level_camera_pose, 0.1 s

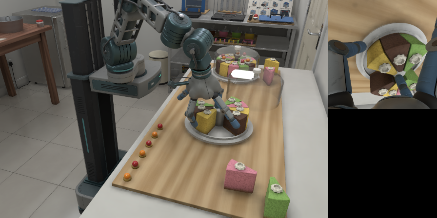R 144 479 821, 18 97 17, 73 -25 64, 95, tips 0 -57 158, 124 0 138, 0 57 157, -123 0 139. Base. Camera 574, 0 49 87, 100 0 0
R536620455518597517573475564095t500500500i500500500m500500500r500500500 B500500500

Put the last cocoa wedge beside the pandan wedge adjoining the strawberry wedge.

R535617456518597517573475564093t500502500i499500500m500497500
